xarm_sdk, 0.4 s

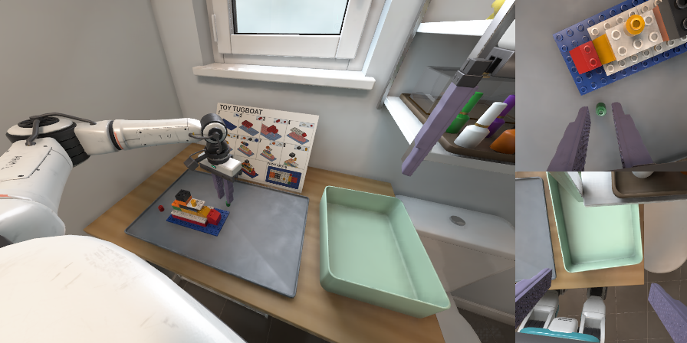R 426 -112 359, 0 0 -100, 0 -100 0, 128. L 429 351 56, 0 0 -100, 1 100 0, 29. Base. Head 31 40. Camera 143 44 512, 65 40 -64, 52 -85 0
right.set_servo_cartesian([426.3, -111.8, 358.6, -180.0, 0.0, 0.0])
right.set_gripper_position(850)
left.set_servo_cartesian([428.6, 351.0, 56.3, 180.0, 0.0, 179.5])
left.set_gripper_position(196)
base.move(0.0, 0.0, 0.0)
head.move(31.4, 40.0)

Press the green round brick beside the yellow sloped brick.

left.set_servo_cartesian([429.2, 350.0, 37.2, 179.9, -0.1, 179.4])
